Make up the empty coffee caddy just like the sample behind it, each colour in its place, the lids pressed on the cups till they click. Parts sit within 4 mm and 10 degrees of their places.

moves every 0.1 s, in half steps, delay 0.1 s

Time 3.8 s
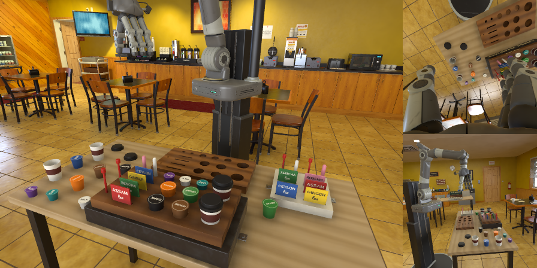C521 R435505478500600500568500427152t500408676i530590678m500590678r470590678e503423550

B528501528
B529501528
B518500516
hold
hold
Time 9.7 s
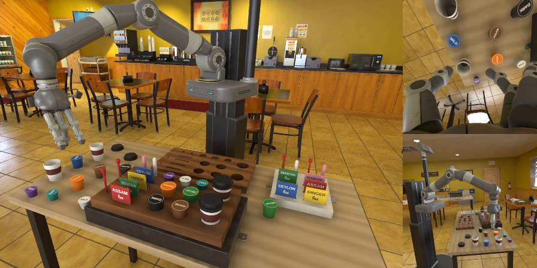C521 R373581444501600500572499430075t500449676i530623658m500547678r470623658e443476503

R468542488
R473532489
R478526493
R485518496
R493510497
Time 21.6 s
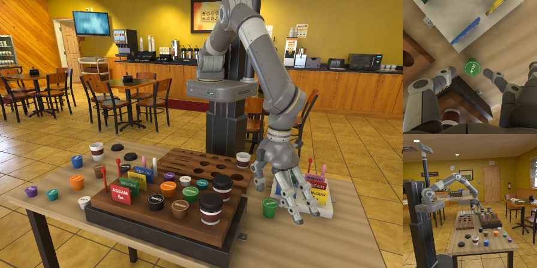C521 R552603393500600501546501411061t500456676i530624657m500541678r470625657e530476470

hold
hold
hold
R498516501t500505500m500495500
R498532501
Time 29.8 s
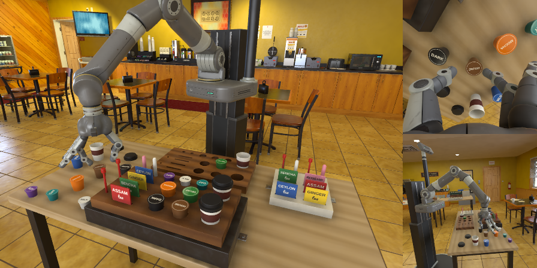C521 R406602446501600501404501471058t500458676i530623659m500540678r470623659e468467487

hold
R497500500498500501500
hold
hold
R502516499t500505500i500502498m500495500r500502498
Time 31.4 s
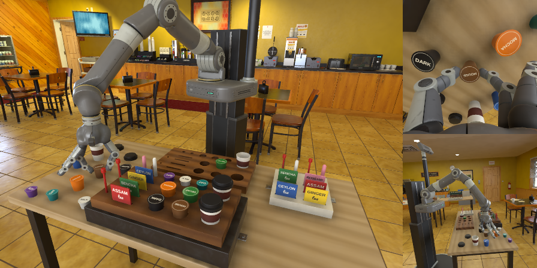C521 R405610446500600500404500473039t500467676i530620661m500529678r470620661e464473485

R500476500i500496503r500498502
R507454500500496500500r500500499
R516434499500492500500i500498501r500501499
R536422499500480500500i500501499r500499500
R558416496502466499500i500502498r500494504
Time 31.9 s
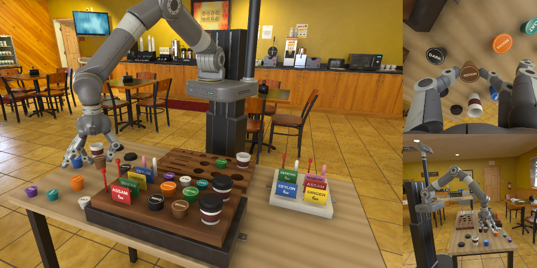C521 R407598445499600499405499469038t500467676i530611668m500529678r470614665e468466488

R586416494502452499500
R606422492502440499500r500494504
R616438495502434499500
R619456492502430499500
R621478491502430499500
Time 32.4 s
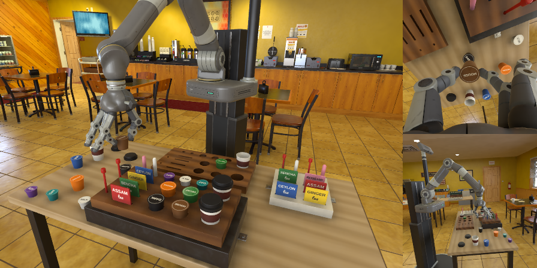C521 R433578444500600499434499425038t500467676i530608670m500529678r470607670e482446499

R621494491502430499500
R622500493502430499500
R621500491502432499500
R619504492502432499500
R619512492502432499500
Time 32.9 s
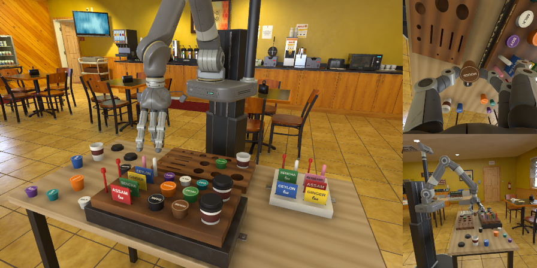C521 R467577442500600499495499400038t500467676i530608670m500529678r470607670e493437505

R619524492500432500500
R618536491500432500500
R616548492502434499500
R611556491500436497500
R596556494499446498500
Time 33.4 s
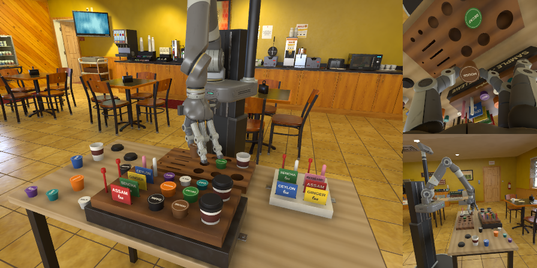C521 R499586439500600501556501417038t500467676i530608670m500529678r470607670e501439501

R575550496499458498500
R552542498500470500500
R533536499500482500500e519522475
R514530500499492498500e512516482
R504522499e502512486
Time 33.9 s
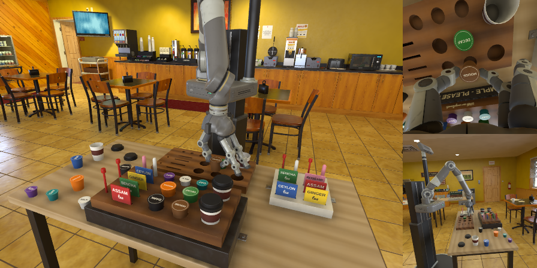C521 R515599438500600501579501439038t500467676i530608670m500529678r470607670e507446491

R498514501e499508491
R497508500e499504496
Re499502498
R500500500
hold
hold
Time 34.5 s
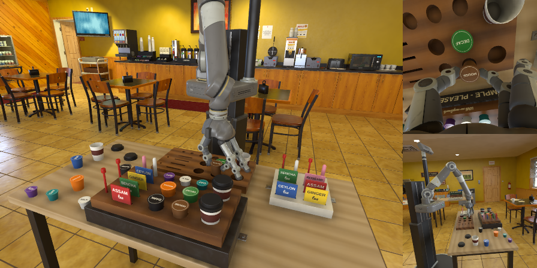C521 R515602438501600500579500439038t500467676i530608670m500529678r470607670e507448489

R500502503t500507498i500505497m500490497r500497501
R500506503t500508498i500503498m500488497r500495502
R500514503i500501499r500494503
R501520502i500498501r500493504
R500520500i500497502r500494503
R500516500i500495503r500495502
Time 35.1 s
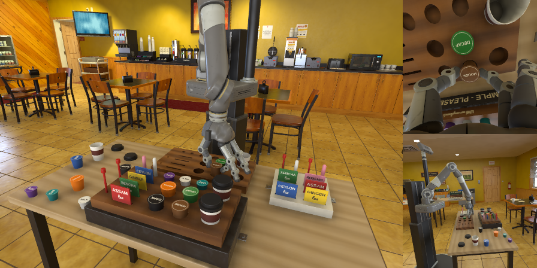C521 R515605439501600500579500439037t500468675i530609669m500528678r470599674e507450487

hold
R500502500
Ri500497502
hold
Rt500506499i500498501m500491498
R500502500t500502499i500500499m500497499
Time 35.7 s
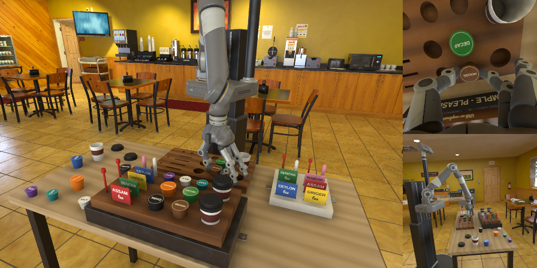C521 R515607439501600500579500439037t500468675i530603673m500528678r470595676e507451486

R500506500t500499500i500502499m500501500
Rt500498500m500502500
Rt500497500m500503500
Rt500495500m500504500
Rt500494500i500509494m500505500r500514493
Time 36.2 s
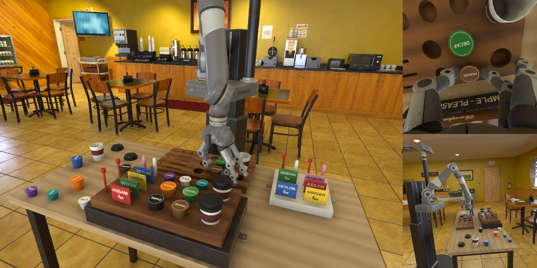C521 R515608439501600500579500439043t500465676i530605672m500532678r470595676e507452485

Rt500497500m500504500r500520489
R500496500i500508494
R498488501i500506495r500515489
R498472501i500506496r500511491
R500450500i500508494r500509493
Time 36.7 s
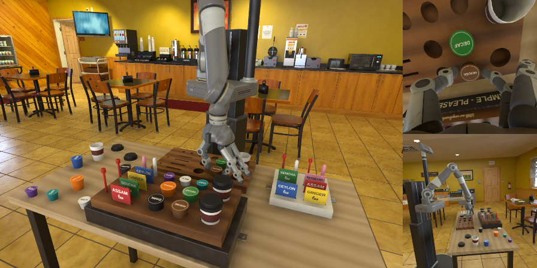C521 R515606439501600500579500439051t500462676i530612667m500536678r470617663e507451486

R493434500500502500500i500505496r500505496
R480424502500508500500i500508493
R458418503500518500500
R431416502500532500500
R407420499502544499500
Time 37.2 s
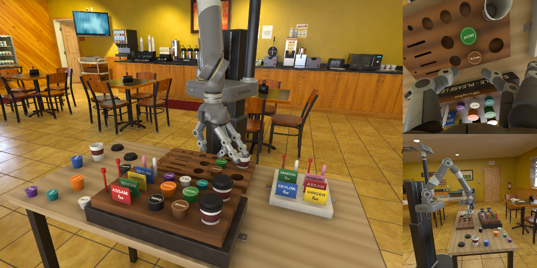C521 R509586439500600499573499432051t500462676i530623658m500536678r470624657e505440499

R389430495502552499500
R378446490503556500500
R378466483501558502500
R380484479501558502500
R383494472500558500500
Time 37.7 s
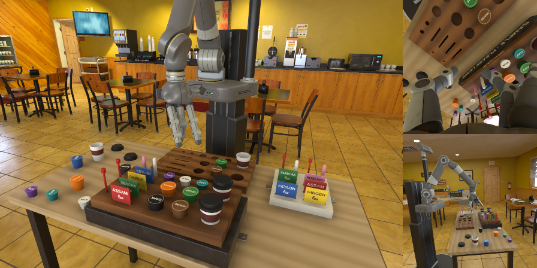C521 R477571436500600500530499405051t500462676i530625657m500536678r470624657e497435508

R386500465500558500500
R388506461501558502500
R390516455500558503500
R391536449498558501500
R393554445498558501500
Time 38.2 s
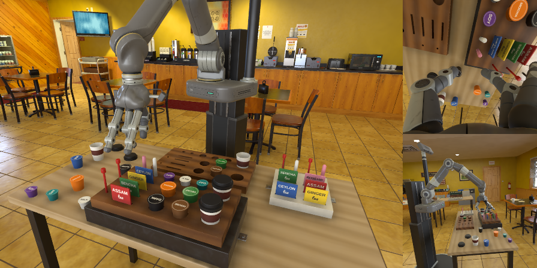C521 R446573426500600500474500403051t500462676i530625657m500536678r470624657e487445497

R399568439498556501500
R405574434498554501500
R414574436497550502500
R423572439498544504500
R438568446497536502500
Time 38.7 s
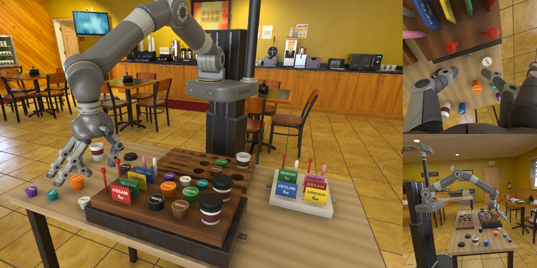C521 R420592409501600501429501429051t500462676i530625657m500536678r470624657e474473480

R454562454497528502500
R469550470497518502500
R484540484498510501500
R494526495
R499516498
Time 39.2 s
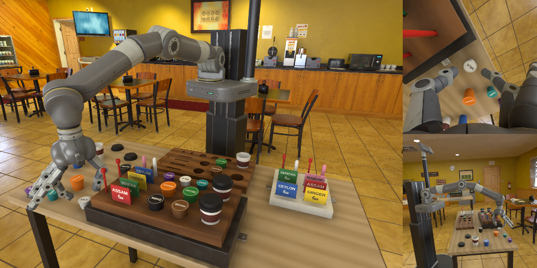C521 R411606401500600501417501445051t500462676i530625657m500536678r470624657e466500473

R502506499
hold
hold
hold
R500514500t500504501m500495500
R500526500
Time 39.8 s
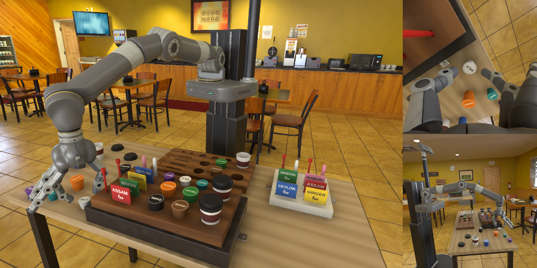C521 R411607401500600500417500445051t500462676i530625657m500536678r470624657e466501473

R500528500t500505500m500495500
R500520500498500501500t500506500m500495500
Rt500506500m500495500
R500504500t500506500m500495500
Rt500506500m500495500
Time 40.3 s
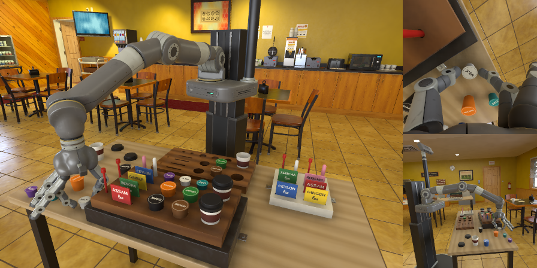C521 R411613401500600500417500445037t500469676i530625657m500529678r470624657e466504473

Rt500506500m500495500
Rt500501500m500499500
Rt500503499i500497502m500494498r500497502
R500498500t500503498i500493506m500493497r500493506
R500488500t500505498i500493506m500492497r500492506
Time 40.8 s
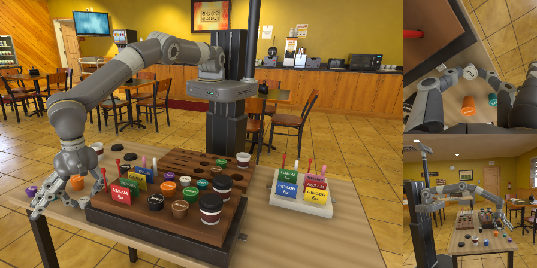C521 R411613400499600500417499445030t500473676i530622659m500526678r470622659e466504473

R500472500i500492506m500493498r500492506
R501448502i500492506r500492506
R502428503500498500500i500492505r500494505
R514416510500490500500i500493505r500493504
R528410519502478499500i500494504r500494504e529412514
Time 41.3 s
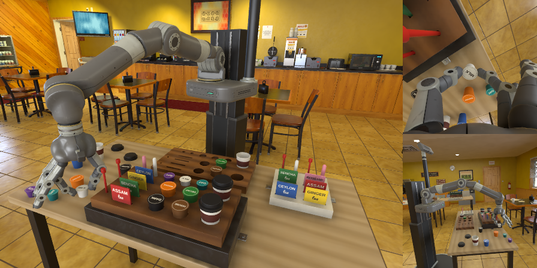C521 R411600401499600499418499443029t500473676i530611668m500525678r470611667e467496474

R547410533502462499500e544394521
R565412545502450499500e550382533
R577416554502442499500
R584422558502436499500
R590436562502430499500
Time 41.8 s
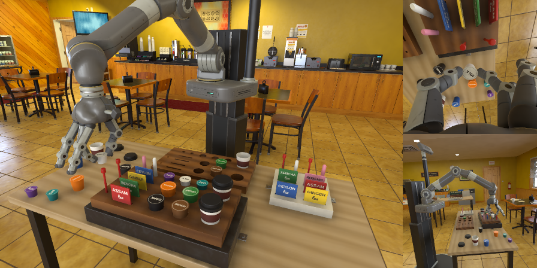C521 R427576412500600499449499414029t500473676i530606671m500525678r470606671e478466482

R596454565503428500500
R597476566503426500500
R597492566503426498500
R595500566503426498500
R596500565503426500500
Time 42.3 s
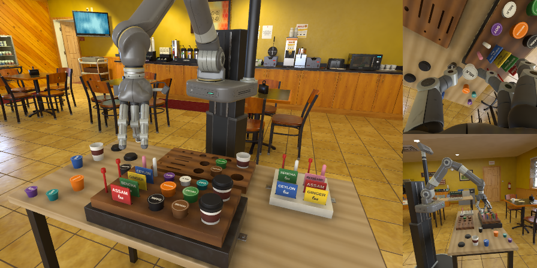C521 R453568430500600499515499401029t500473676i530606671m500525678r470606671e488442500

R597504566503426500500
R596512565502428499500
R593526564502428499500
R593542564502428499500
R596554565502428499500
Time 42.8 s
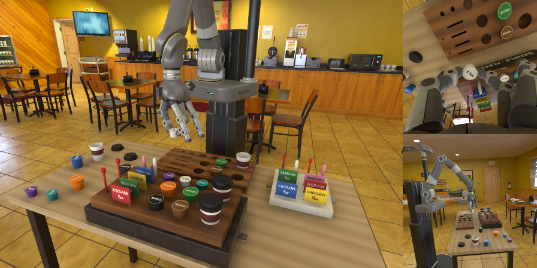C521 R479572447500600499576500435029t500473676i530606671m500525678r470606671e495432514

R596562565502428499500
R593564564502428499500
R593564564502430499500
R584562558500436500500
R573558549500446500500
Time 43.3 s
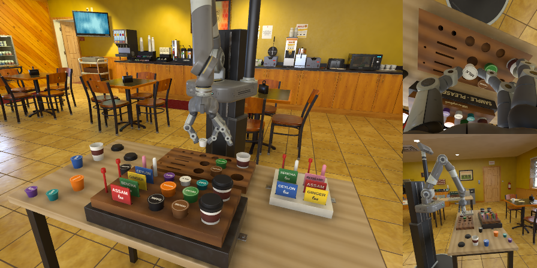C521 R505589465500600500600500498029t500473676i530606671m500525678r470606671e499432512

R554552535500460497500
R536544524500472497500
R518536515500486500500
R507528507500496500500
R501518502
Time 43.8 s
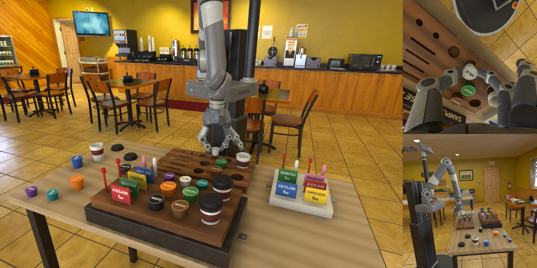C521 R516602473500600501596500527029t500473676i530606671m500525678r470606671e506438501

R497512500
hold
R500502500
hold
hold
R500512503i500499500m500494499r500499500
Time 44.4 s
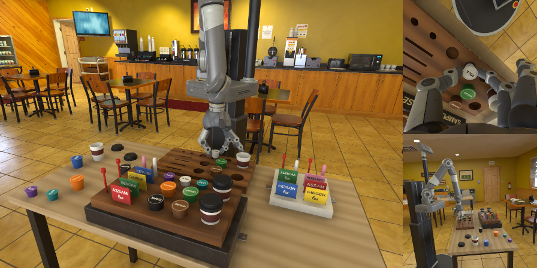C521 R516604472500600501596500527029t500473676i530606671m500525678r470606671e507440498

R500524503t500502500m500497500
R501520502t500499500i500501500m500501500r500501500
R500508500t500498500m500501500r500501500
Rt500497500m500503500
Rt500495500i500499500m500504500
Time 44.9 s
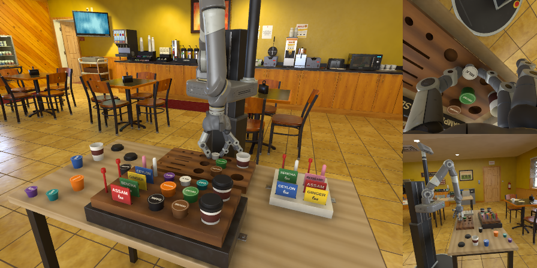C521 R516608473500600500596500526031t500472676i530607670m500526678r470607671e509443495

Rt500494500i500506496m500505500r500507496
Rt500493500i500511492m500506500r500512491
Rt500494501i500513490m500506500r500511492
R500496500t500491500i500511491m500508500r500510492
R500486500i500508494m500508500r500510492
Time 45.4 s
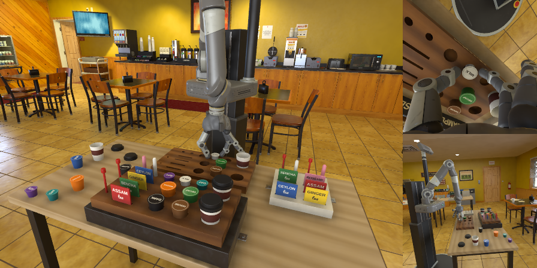C521 R516608473500600500596500526041t500467675i530616664m500531678r470614666e509443495

R498468501t500496500i500505496m500503500r500508493
R498444501t500501500m500499500e486462554
R493426500i500501499
R476416497500504500500
R452420494499510498500m500499500
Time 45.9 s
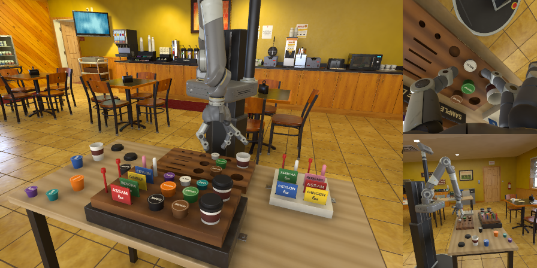C521 R516596473500600500596500526051t500462676i530624658m500536678r470624657e505435506

R423438491499518498500
R399460485499522498500
R384480476497526500500
R376494472498528501500
R376500472498530501500
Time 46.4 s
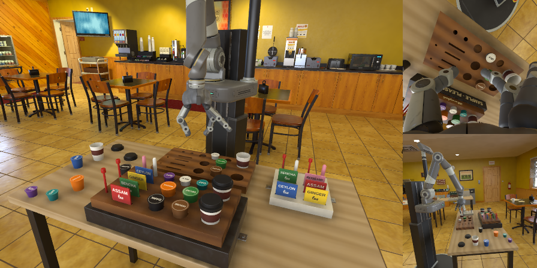C521 R494582469501600498600499510050t500462676i530624657m500536678r470625657e495428522

R377500467496530501500
R377500464497528502500
R380500461497528502500
R384500456495528503500
R385500454495528503500
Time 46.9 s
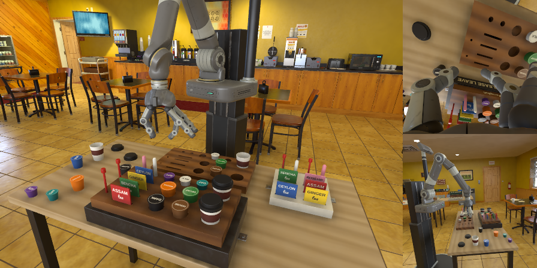C521 R460582460500600495598499482050t500462676i530624657m500535678r470625657e481434519

R387500450497528502500e461534469
R387502447497528502500
R389510443495528503500
R393522441495528503500
R395540437495528503500
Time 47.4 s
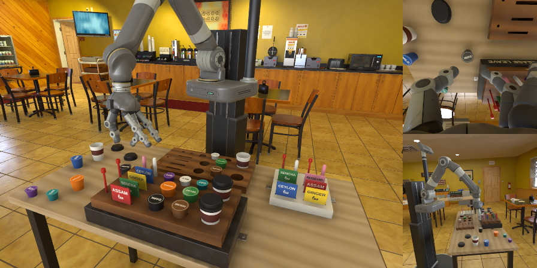C521 R428583446497600493590499457050t500462676i530624657m500535678r470625657e468445510

R393554431496528505500
R397564426496528505500
R402562427495528503500
R415552430495526503500
R423542435496522505500
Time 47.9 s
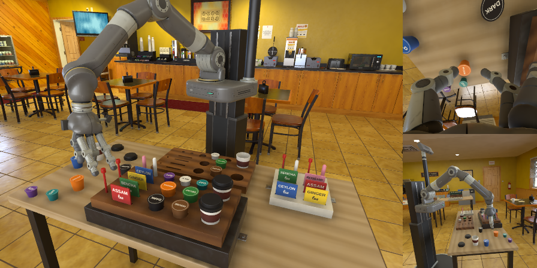C521 R399597427493599492575500434050t500462676i530624657m500535678r470625657e455470495

R432536438496518505500
R439532445498516504500
R457522459497512502500
R477512474497508502500
R491504487
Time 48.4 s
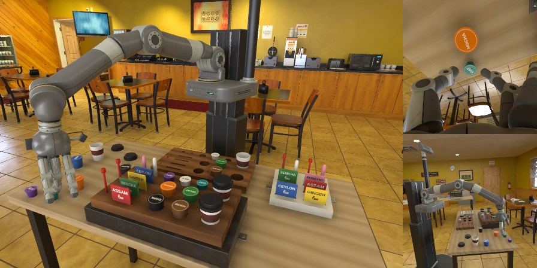C521 R382606412490599492562500422050t500462676i530624657m500535678r470625657e449499486

hold
hold
R500500500
Rt500503500m500497500
R500512500t500504500m500495500
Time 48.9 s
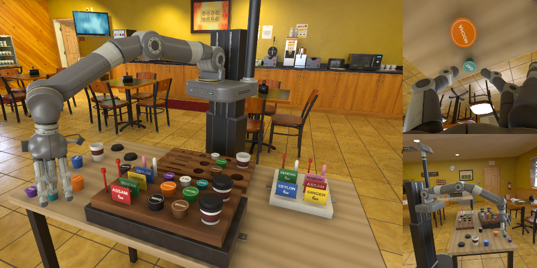C521 R380607410489599491561500421050t500462676i530624657m500535678r470625657e449502485

R498526501t500504500
R498528501t500504500m500496500
R500522500t500504500m500496500
R500512500t500504500m500496500
Rt500504500m500496500
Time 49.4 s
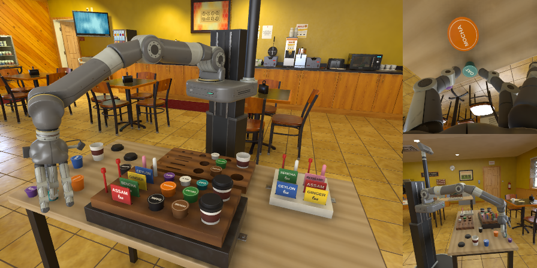C521 R380612411489599491561500421039t500468676i530624657m500529678r470625657e449506485

Rt500504500m500496500
Rt500504500m500496500
Rt500500501m500499500
Rt500502499i500497503m500495498r500497502
R500498500t500503499i500493506m500494498r500494505
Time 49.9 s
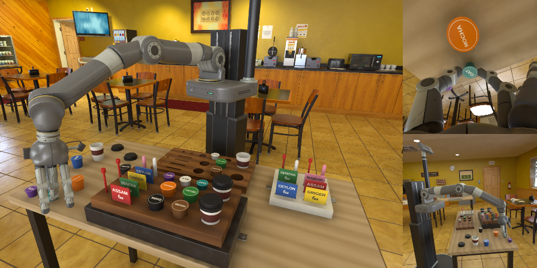C521 R380613411489599491561500421032t500471676i530624657m500526678r470624657e448506485

R500490500t500505499i500493506m500494499r500493506
R501476502i500493505r500492506
R506452505i500493505r500492506
R515432511500496500500i500493505m500494498r500492506
R530424523500490500500t500503499i500492505r500492505
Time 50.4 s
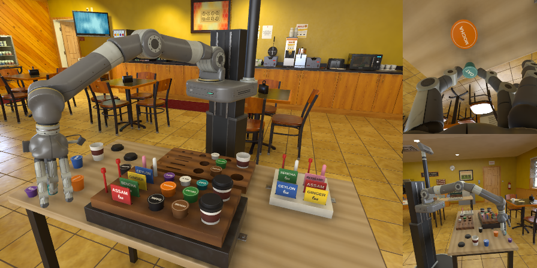C521 R381605411489599491562500421030t500472676i530614665m500526678r470613666e449501486

R548430537500486500500
R563448549502484499500i500495503
R577468554502480499500r500498501e533400533
R584484558502476499500e534410535
R595492563502474499500
